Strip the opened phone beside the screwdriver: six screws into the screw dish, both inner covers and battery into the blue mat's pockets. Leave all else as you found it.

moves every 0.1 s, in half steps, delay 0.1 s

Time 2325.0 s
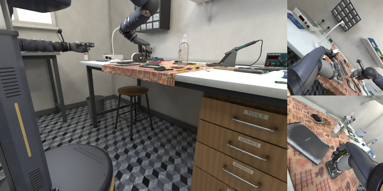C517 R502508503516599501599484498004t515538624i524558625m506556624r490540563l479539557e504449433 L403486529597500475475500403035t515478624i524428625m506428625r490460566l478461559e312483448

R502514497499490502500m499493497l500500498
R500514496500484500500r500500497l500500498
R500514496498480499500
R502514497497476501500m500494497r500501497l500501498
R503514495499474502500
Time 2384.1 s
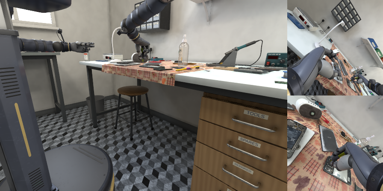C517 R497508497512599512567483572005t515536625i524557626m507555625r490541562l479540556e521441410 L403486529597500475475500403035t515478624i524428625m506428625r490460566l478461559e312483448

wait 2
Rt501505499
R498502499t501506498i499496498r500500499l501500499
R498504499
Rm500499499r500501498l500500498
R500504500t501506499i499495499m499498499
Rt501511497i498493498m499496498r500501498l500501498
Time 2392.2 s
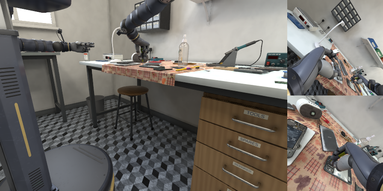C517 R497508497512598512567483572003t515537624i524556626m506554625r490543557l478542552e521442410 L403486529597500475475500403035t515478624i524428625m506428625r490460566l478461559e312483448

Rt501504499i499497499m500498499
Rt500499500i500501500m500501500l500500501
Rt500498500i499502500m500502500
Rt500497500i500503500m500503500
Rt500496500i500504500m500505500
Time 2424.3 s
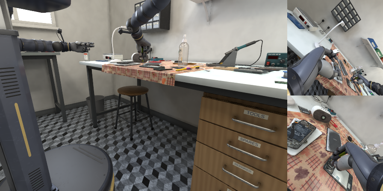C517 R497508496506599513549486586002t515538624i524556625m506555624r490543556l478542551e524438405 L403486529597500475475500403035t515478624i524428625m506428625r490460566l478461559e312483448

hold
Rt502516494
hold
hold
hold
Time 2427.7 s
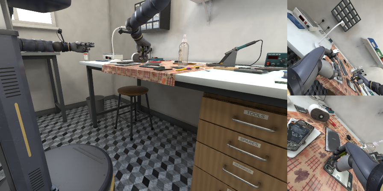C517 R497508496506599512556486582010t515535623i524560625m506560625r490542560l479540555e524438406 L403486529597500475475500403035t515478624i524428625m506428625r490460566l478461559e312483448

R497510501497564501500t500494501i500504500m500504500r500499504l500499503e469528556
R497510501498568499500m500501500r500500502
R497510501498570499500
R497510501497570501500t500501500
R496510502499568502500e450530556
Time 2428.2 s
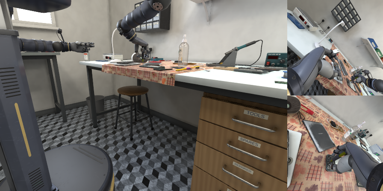C517 R497508497512599506592487536024t515527625i524566625m506566625r490540565l478539560e515446419 L403486529597500475475500403035t515478624i524428625m506428625r490460566l478461559e312483448

R498510503498556499500e456522546
R499510502498542499500e467516533
R498510499499524502500
hold
hold
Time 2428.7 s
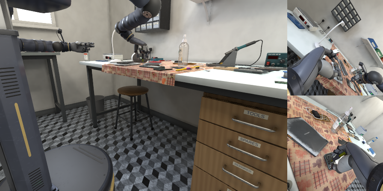C517 R496508497513599502599487498023t515528625i524566625m506566625r490540566l478539560e506451429 L403486529597500475475500403035t515478624i524428625m506428625r490460566l478461559e312483448

hold
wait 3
R499510497t500505500i500497500m500496500
Ri500496500m500495500
Rt500505500i500496500
Rt500505500i500496500m500495500
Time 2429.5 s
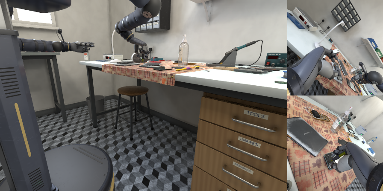C517 R496508497513599501599487498016t515532625i524563625m506562625r490540566l478539560e506451429 L403486529597500475475500403035t515478624i524428625m506428625r490460566l478461559e312483448

Rt500505500i500496500m500495500
Rt500504500i500495500m500495500
Rt500501500i500497500m500499500
Rt501507497i499497499m500498498l501500499
Rt502515495i498495498m500494497r500500497l501500497
Rt502519492i498492497m500492496
Ri498492497r500500497
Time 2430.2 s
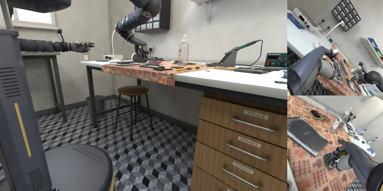C517 R496508497513599501599487498005t515538624i524558625m506557624r490540565l479539559e506451429 L403486529597500475475500403035t515478624i524428625m506428625r490460566l478461559e312483448

R501514498t502518493i498491497m499492497r500500497l501501497
R504516498
R502516497497496501500m499493497r500500497
R502516497497490501500r500501497l500500498
R502516497500484500500
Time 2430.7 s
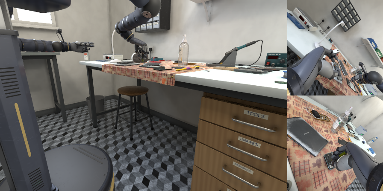C517 R496508497513599501599487499003t515538624i523558625m506555624r490540560l479540554e506451429 L403486529597500475475500403035t515478624i524428625m506428625r490460566l478461559e312483448

R503516495500480500500t502518493i499491496r500501497l500500498
R503516495497476501500
R503516495497474501500
R503516495497470501500t500518493m500496498r500501499l500501499
R503516495497466501500
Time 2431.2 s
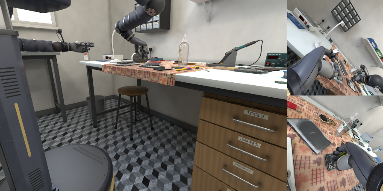C517 R496508497513599504597487518002t516538624i524557625m505554624r490541557l479540552e510449425 L403486529597500475475500403035t515478624i524428625m506428625r490460566l478461559e312483448

R503516495497462501500e527484470
R505516496499460502500r500502499l500501499e528480468
R506516494500460500500
R504516493498460499500
R503516495497460501500
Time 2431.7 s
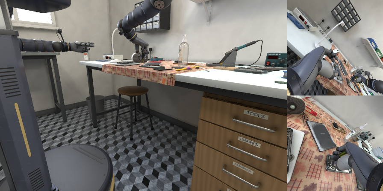C517 R497508497511599509585486551002t516539624i524557625m505555624r490543556l478541551e517445416 L403486529597500475475500403035t515478624i524428625m506428625r490460566l478461559e312483448

R505516496497460501500
R505516496497460501500
R505516496499460502500e519480467
R505516496499458502500e518478469
R505516496497460501500t499517493e516478472
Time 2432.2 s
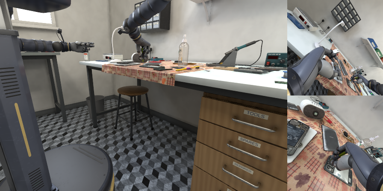C517 R497508496507599512560486579002t516539624i524557625m505555624r490544556l478542550e523439407 L403486529597500475475500403035t515478624i524428625m506428625r490460566l478461559e312483448

R505516496498460499500
R505516496500460500500
R505516496499462502500
R504516498497464501500
R504516498497468501500
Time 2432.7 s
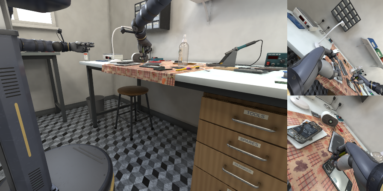C517 R497508496503599514527486595002t515539624i524557624m505555624r490544556l478542550e527433401 L403486529597500475475500403035t515478624i524428625m506428625r490460566l478461559e312483448

R504516498497470501500
R505516496498474499500
R505516496498480499500
R504516498497484501500
R504516498497488501500
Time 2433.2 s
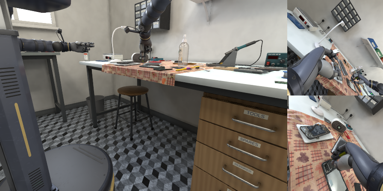C517 R497508496500599514501486599002t515539623i524557625m505555624r490544556l478542550e528428400 L403486529597500475475500403035t515478624i524428625m506428625r490460566l478461559e312483448

R504516498497492501500
hold
hold
hold
hold
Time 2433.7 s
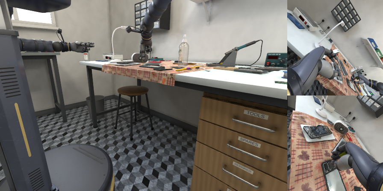C517 R498508496498599513495487599002t515539623i524557624m505555624r490544556l478542550e528425401 L403486529597500475475500403035t515478624i524428625m506428625r490460566l478461559e312483448

hold
hold
hold
hold
hold
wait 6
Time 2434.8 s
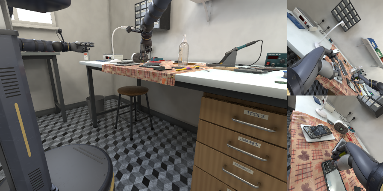C517 R498508496498599513495487599002t515539623i524557624m505556624r490544556l478542550e528425401 L403486529597500475475500403035t515478624i524428625m506428625r490460566l478461559e312483448

hold
hold
Rt499516494i497491497
hold
Rt503517493i498492497m500493496
hold
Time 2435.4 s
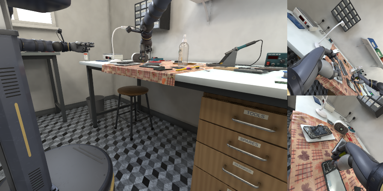C517 R498508496498599513495487599002t514539624i523557625m505556624r490544556l478542550e528425401 L403486529597500475475500403035t515478624i524428625m506428625r490460566l478461559e312483448

R504514498t502510496i499495498m500496498
R501512498t499501500i499500500m500499500
R501510498498510499500t499499500i499501500m500502500
R501510498498528499500t499497500i500503500m500503500e495530492
R499512497499548502500t499497500i500503500m500504500e491544496
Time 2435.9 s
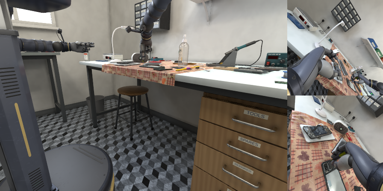C517 R498508496499599513498487599005t514538624i524559625m505556624r490544556l478542550e528426401 L403486529597500475475500403035t515478624i524428625m506428625r490460566l478461559e312483448

R497512498500568500500t500492500i500506500m500507501r500499502l500499501e484556511
R497510498498582499500i500507500m501507500r500498504l501498505e477558533
R496510500498586499500t501494500i500504500m501505500r500496505l500499504e469554552
R496512502500586500500i500501500m501502500r500498506l501498504e462550563
R496510502500586500500l501499504e455546571
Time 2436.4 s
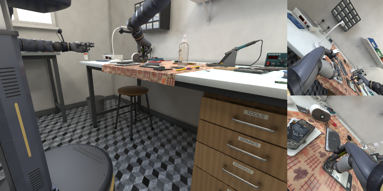C517 R497508496506599512557487581021t514530624i524567625m506565625r490541559l478540554e523439406 L403486529597500475475500403035t515478624i524428625m506428625r490460566l478461559e312483448

R497510501497584501500r500501503l501499504e448544574
R496510502497584501500r500500502l500501503e442542572
R496510502498578499500r500500502l500500502e442538565
R496510502498564499500r500500502l500500501e449530550
R497510501497542501500e464518534
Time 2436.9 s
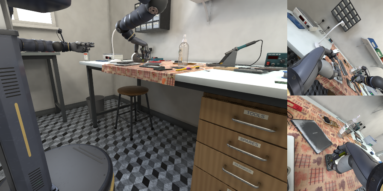C517 R497508497513599505598487517022t514529624i524566625m506566625r490540565l479539559e510449424 L403486529597500476476500403035t515478624i524428625m506428625r490460566l478461559e312483448

R498510499497520501500
hold
hold
hold
hold
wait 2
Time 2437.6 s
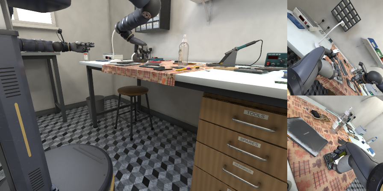C517 R497508497513599501599487498022t514529624i524566625m506566625r490540566l479539559e506451429 L403486529597500475475500403035t515478624i524428625m506428625r490460566l478461559e312483448

Rt501504500i500496500m500496500
hold
Ri500496500m500496500
Rt500503500i500496500m500496500
Ri500496500m500496500
Rt500503500i500496500m500496500
Rt500503500i500501500m500496500
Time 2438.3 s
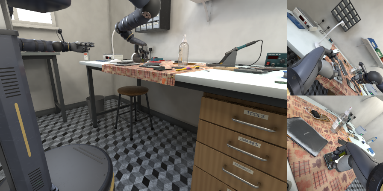C517 R497508497513599501599487498011t515534624i524560625m506559625r490540566l479539559e506451429 L403486529597500475475500403035t515478624i524428625m506428625r490460566l478461559e312483448

Rt500503500i500501500
Rt500499500i500499500m500500499
Rt500504499i499495499m500498499r500500499l500500499
Rt501510497i499492498m500495498r500500497l500500498
Rt501515495i498491497m499493497l501500497
Rr500500497
Rt501514495i498490497m499493497r500500497l501501497
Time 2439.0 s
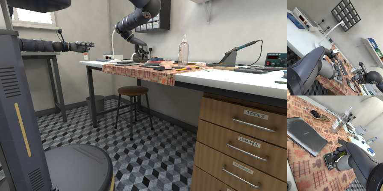C517 R497508497513599501599487498004t515538624i524559625m506555625r491540563l479539558e506451429 L403486529597500475475500403035t515478624i524428625m506428625r490460566l478461559e312483448

hold
R500508500m500495498r499500497l500500498
R500504500t502514495i498489496r499500497l500500498
R500500500
R500498500m500498500r500501498l500501498
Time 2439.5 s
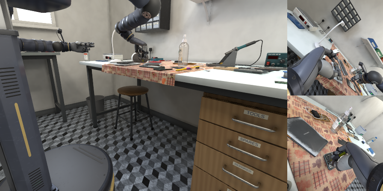C517 R497508497513599501599487498001t515539623i524558626m505552623r490540559l479539554e506451429 L403486529597500475475500403035t515478624i524428625m506428625r490460566l478461559e312483448

R500494500
R500492500
Ri498488496r500501499l500501499
Ri498489496
Rt501513495m501499499r500501499l500501499
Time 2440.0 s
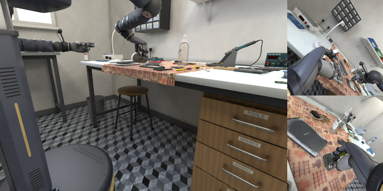C517 R497507497513599501599487498001t515539624i524558626m505552624r490541557l478541552e506451429 L403486529597500475475500403035t515478624i524428625m506428625r490460566l478461559e312483448

Rt501511496i497491497m501499500r500501499
Rt502510497
Ri498492497m500499500
Rt502509497m500501500
Rt501507498i499493498
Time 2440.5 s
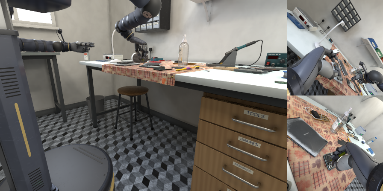C517 R497507497513599501599487498002t515538624i524558626m506552624r490542556l478542551e506451429 L403486529597500475475500403035t515478624i524428625m506428625r490460566l478461559e312483448

Rt501506498m500502501
Ri498493498
Rt501505499r500500501l500500501
Rt501504499
Ri498494498r500500502
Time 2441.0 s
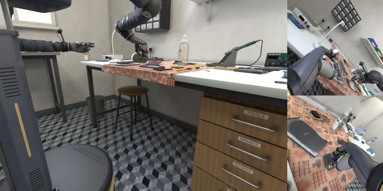C517 R497507497513599501599487498003t515538624i525558626m506553625r490542556l478542551e506451429 L403486529597500475475500403035t515478624i524428625m506428625r490460566l478461559e312483448

Rt501503499m500502501l501499502
R500500500500498500500t501502499i499495498r500499502l501499502
R502500501499490502500t501501500i499496499r500499503l501499503
R503498502499486502500t501503499i499495498
Rt502506498i498494498m500501500
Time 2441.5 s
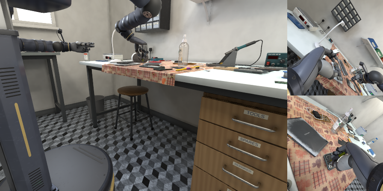C517 R497507497512599501599488501004t515537624i524558626m506553625r490542559l479541554e507451428 L403486529597500475475500403035t515478624i524428625m506428625r490460566l478461559e312483448

R500500500r500500499l500500499
hold
Rt502508497i498492497m500499499r500501498l500500498
Rt502511497i498490497m500498499r499501498l500501498
Rt502512496i498490496m500497499r499501497
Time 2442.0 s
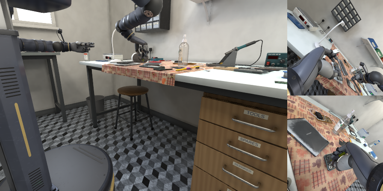C517 R497507498512599501599488505003t515538624i524558626m506553624r490542559l478540554e507450428 L403486529597500475475500403035t515478624i524428625m506428625r490460566l478461559e312483448

Rt502514495i498489496m500497499l500501498
Rt502512496i498490496
Rt502510497i498491497m500499499r500501499
Rt502509497i498492497
Rt502508498m501500500
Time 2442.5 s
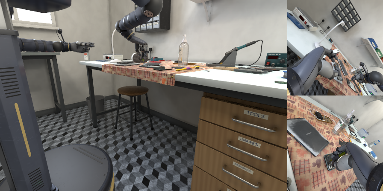C517 R497507498512599501599488504002t515538624i524558626m506553624r490543557l478542551e507450428 L403486529597500475475500403035t515478624i524428625m506428625r490460566l478461559e312483448

Rt502507498
hold
R500500500500494500500t502506498i498493498
R501500498498482499500t502505498m500501500
R501500498498472499500t502504499i498494498r500499501l501500501
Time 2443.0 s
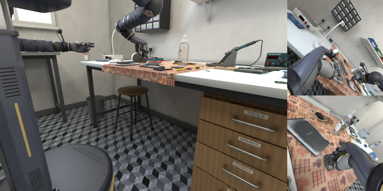C517 R497507498512599501599488508003t515538624i524558626m506553625r490543556l478542551e508450428 L403486529597500475475500403035t515478624i524428625m506428625r490460566l478461559e312483448

R500498496500468500500
R500500496500468500500t501506498i498492497r500499502
R501500498501470498500t502508497m500499500r500501500e524482477
R499500497501470498500
R499500497500468500500t502509497i498491497r500501498l500500499
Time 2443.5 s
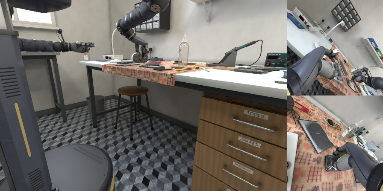C517 R497507497513599505592487537003t515538624i524558626m506553625r490543558l479542552e513447422 L403486529597500475475500403035t515478624i524428625m506428625r490460566l478461559e312483448

R499500497500472500500t502510497i498490497
R501500498500482500500t502511497
R501502498500490500500t502510497
R500502500t502508498i498491497
Rt502506498i498492497m500501500
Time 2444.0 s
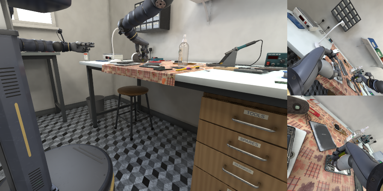C517 R497507497512599507583486554002t515538624i524558626m506553625r490543556l478542551e517444416 L403486529597500475475500403035t515478624i524428625m506428625r490460566l478461559e312483448

Rt501504499i498494498
Rt501503499i498495498r500499502l501500501
Rt501502499i499495498r500499503l501499502
Rr500499503l501499503
Rt502505499i499494498r500499502
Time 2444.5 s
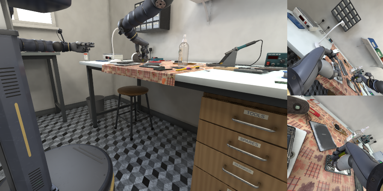C517 R497508497512599507583486553004t515537624i524558626m506554625r490542558l479541553e517445416 L403486529597500475475500403035t515478624i524428625m506428625r490460566l478461559e312483448

Rt502509498i498492498m500499500
Rt502513496i497490497m500497499r500500498l500500499
Rt502511496i498491497m500498499l500501498
Rt502507498i498492497m500499500r500501497
Rt502504498i498493497m500501500
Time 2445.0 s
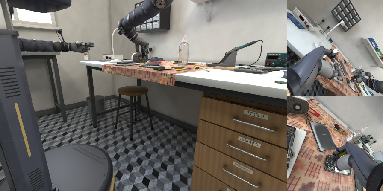C517 R497508497512599507583486553002t515539624i525558626m506553625r490542558l479541553e517445416 L403486529597500475475500403035t515478624i524428625m506428625r490460566l478461559e312483448

Rt501503499i498494498r500501500
Rt501502499i499495498m500502500r500500502l500499501
Rt501505499i499493498m500501501r500499502l500499502
R498500499t502510497i498491497m500498500r500499501l500500501
Rt502512496i498490497m500497499r500500499l500501499
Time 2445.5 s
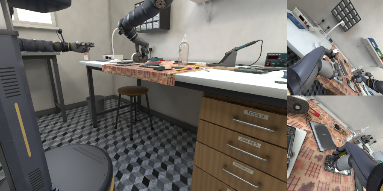C517 R497508497512599507583486553003t515538624i525558626m506554625r490542559l478540553e517445416 L403486529597500475475500403035t515478624i524428625m506428625r490460566l478461559e312483448

Rt502510497i498491497m500498499r500501498
R501502498t502507497i498492497m500500499l500501498
R501504498t502505498i498493497m500501500r499501498
Rt502504499i498494498r499500500l501500500
R500502500t502507498i498492497m501500500
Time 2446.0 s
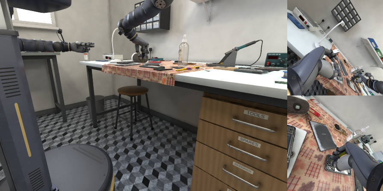C517 R497508496512599507583486553003t515538624i525558626m506553624r490543557l478542551e517445416 L403486529597500475475500403035t515478624i524428625m506428625r490460566l478461559e312483448

Rt502512496i497490496m500497499
Rt502514495i497489496r500500499
Rl500500499
Rt502512496r500501499
Ri498490496m500498499
Rt502511496
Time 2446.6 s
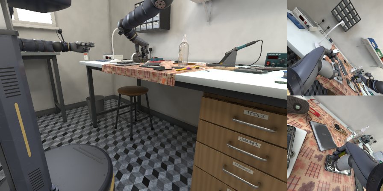C517 R497508497512599507583486553002t515538624i524558626m506553624r490543556l478542551e517445416 L403486529597500475475500403035t515478624i524428625m506428625r490460566l478461559e312483448

Ri498490497
Rm500499500
hold
Rt502510497r500500499
Rt502508497i498491496
Rt502507498i498492497m501500500
R500498500t502506498
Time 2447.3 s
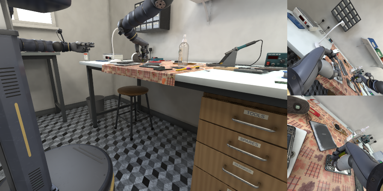C517 R497508497512599507583486553002t515538624i524558626m506553625r490543556l478542551e517445416 L403486529597500475475500403035t515478624i524428625m506428625r490460566l478461559e312483448

R500494500t502508498
hold
R502498501
Rt502507498
Rt502505498i498493497
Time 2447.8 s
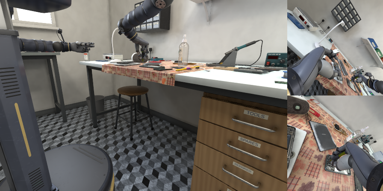C517 R497507497512599507583487553003t516538624i525558626m507553625r490543556l478542551e517445416 L403486529597500475475500403035t515478624i524428625m506428625r490460566l478461559e312483448

R500504500t501504499i498494498m500501500r500500501l500500501
R500506500r500499502l501499502
Rt501507498i498493498
Rt502509497i498492497m500499500l501500500
Rt502508497r500501499l500501499
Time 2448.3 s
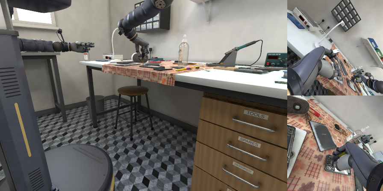C517 R497508497512599507583486553003t516538624i524558626m506554625r490542558l479541552e517445416 L403486529597500475475500403035t515478624i524428625m506428625r490460566l478461559e312483448

hold
Rr500501498
Rt502509497i498491497
Rt502511497i498490497m500498499
Rt502512496
Rt502511496
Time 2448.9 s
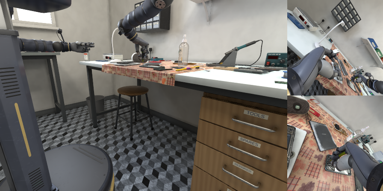C517 R497508497512599507583486553002t516538624i524558626m506553625r490543556l478542551e517445416 L403486529597500475475500403035t515478624i524428625m506428625r490460566l478461559e312483448

Rt501509497i498491496m500499499
Rt501507498i498492497m500500499
Rt501506498m500501500
Rt502508497i497491497m500499500
Rt502511496i497490496m500498499
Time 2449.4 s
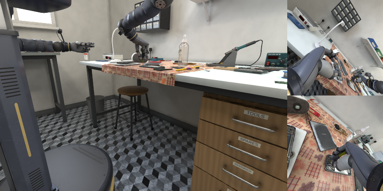C517 R497508497512599507583486553003t515538624i525558626m506554624r490543556l478542551e517445416 L403486529597500475475500403035t515478624i524428625m506428625r490460566l478461559e312483448

R500498500t502512496i497489496m500497499
R501496498
Rt502513495i498488496
R500496500
Rt502512496i498489496
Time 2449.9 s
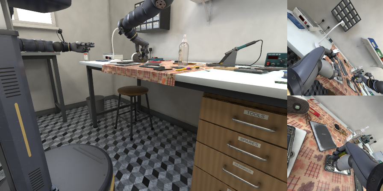C517 R497508496512599507583487553002t515538624i524558626m506553624r490543556l478542551e517445416 L403486529597500475475500403035t515478624i524428625m506428625r490460566l478461559e312483448

R500500500t502511496i497490496m500499499
R500504500t502510497m500499500
R500506500t502509497i497491497
R500504500t502510497
Rt502510497
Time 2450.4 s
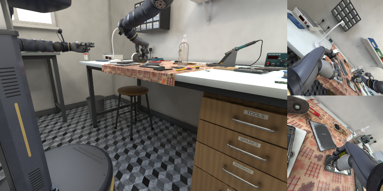C517 R497508496512599507583486553002t515538624i524558626m506553625r490543556l478542551e517445416 L403486529597500475475500403035t515478624i524428625m506428625r490460566l478461559e312483448

Rt502509498m500500499
Rt502508498i499491497m500501500
Rt501506498i499492497
Rt501505498i499493497
Rt501504499i498494498r500500501
Rt502505499i498493498r500499502l501499501
